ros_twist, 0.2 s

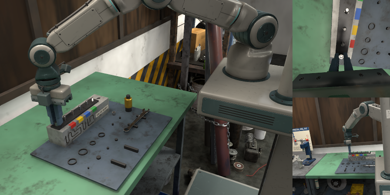R 551 477 98, 0 0 -100, -98 -20 0, 12. Base. Camera -17 968 556, 40 -79 -47, -89 -45 0

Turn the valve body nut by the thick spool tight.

twist: {linear: {x: -0.001, y: 0.000, z: -0.001}, angular: {x: 0.01, y: 0.00, z: -2.13}}
gripper: {position: 0.000}
cmd_vel: {linear: {x: 0.000, y: 0.000}, angular: {z: 0.00}}
